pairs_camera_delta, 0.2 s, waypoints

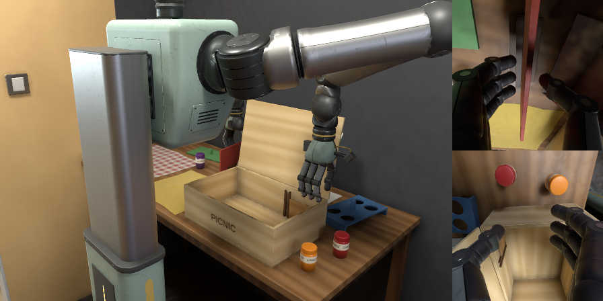R 258 108 1033, 0 95 30, -72 21 -66, 61, tips 0 -40 145, 23 38 147, 0 38 147, -23 38 147. L 48 -14 1707, 3 96 27, 80 14 -59, 30, tips 0 25 145, 23 -23 146, 0 -23 146, -23 -23 146. Base. Camera 1437, 0 -95 -32

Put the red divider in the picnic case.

R: position x=+0 y=+0 z=+0 grip=+1 thumb thumb_x=+0 thumb_y=+0 thumb_z=+0 index index_x=+0 index_y=+0 index_z=+0 middle middle_x=+0 middle_y=+0 middle_z=+0 ring ring_x=+0 ring_y=+0 ring_z=+0 | L: position x=+0 y=+0 z=+0 rotation rx=+0.1 ry=+0.0 rz=-0.1 grip=-3 thumb thumb_x=+0 thumb_y=-2 thumb_z=+0 index index_x=+0 index_y=+3 index_z=+0 middle middle_x=+0 middle_y=+3 middle_z=+0 ring ring_x=+0 ring_y=+3 ring_z=+0 | base forward=+0 left=+0 turn_left=+0.0
